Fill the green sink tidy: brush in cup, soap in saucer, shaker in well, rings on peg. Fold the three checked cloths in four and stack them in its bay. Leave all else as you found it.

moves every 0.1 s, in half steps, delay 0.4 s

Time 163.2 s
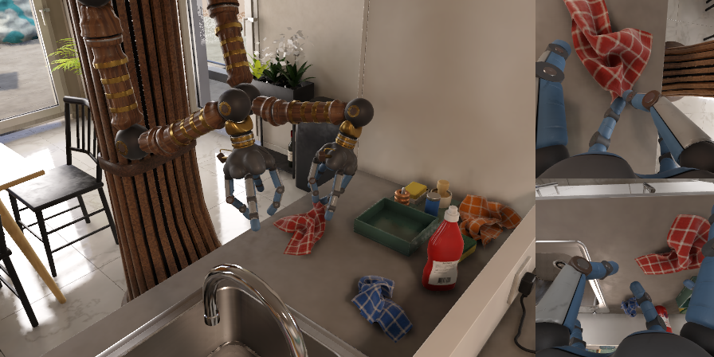C528 R494664502519596479598481500036t500472679i645500658m500527679r354500658e399640565 L538682545461591484409460493000t500508679i616500677m501490679r385500677e481627617

R501504510507524495500
R503504511507522495500
R511508522507514499500
R520512534505504503500
R523514540504500505500
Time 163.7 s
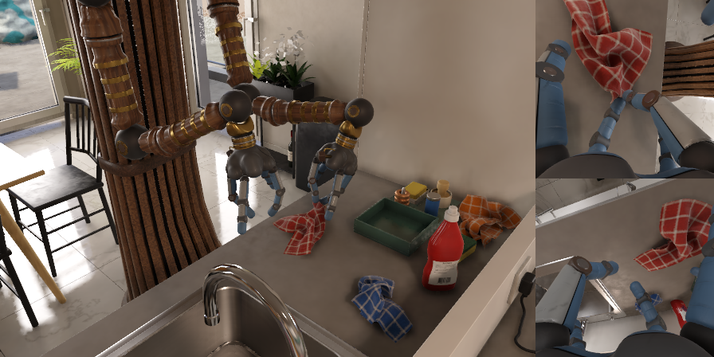C528 R495665504519596481594476475036t500472679i645500658m500527679r354500658e399640565 L538682545461591484409460493000t500508679i616500677m501490679r385500677e481627617

R520514539504498505500
R511508525503498504500
hold
hold
hold
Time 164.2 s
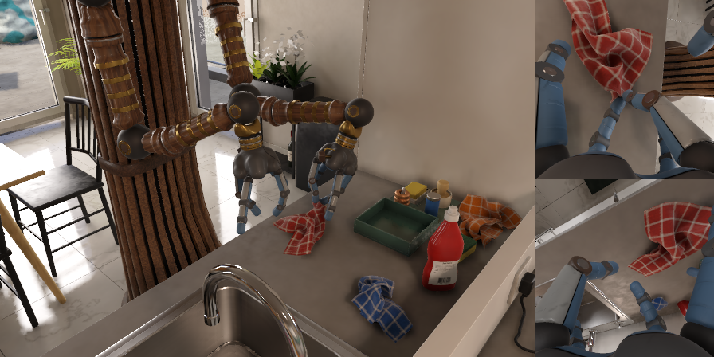C528 R499668511516598485591479463036t500472679i645500658m500527679r354500658e402639565 L538682545461591484409460493000t500508679i616500677m502490679r385500677e481627617

hold
R511504518503500502500
R520512534504500505500
R523516540503500506500
R521516539504500505500
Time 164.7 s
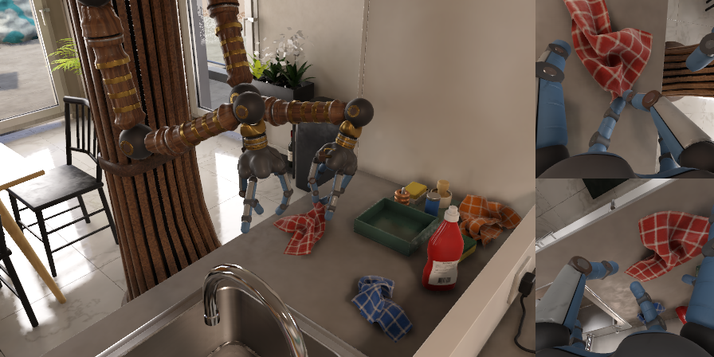C528 R500669513515598486591481463036t500472679i645500658m500527679r354500658e402639564 L538682545461591484409460493000t500508679i616500677m502490679r385500677e481627617

R521514539506500506500
R521514539506500506500
R523516540504500505500
R521516537504500505500
R512516523506500506500
